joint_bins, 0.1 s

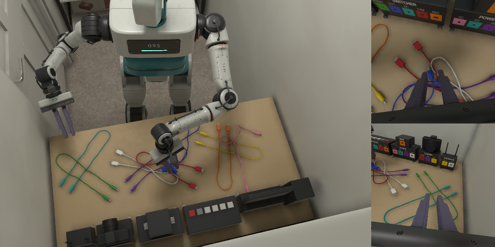R joints -26 31 42 136 70 -66 -21, 418 -364 948, 82 29 -50, 34 -94 0, 18. L joints 75 10 -74 77 54 -101 92, 566 62 890, 26 17 -95, 52 -86 -1, 27. Torso joints 341. Base. Camera 906 24 2255, -37 7 -93, 5 100 5

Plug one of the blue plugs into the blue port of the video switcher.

128 128 128 128 128 128 128 35 126 128 126 127 128 138 110 48 128 128 128 128
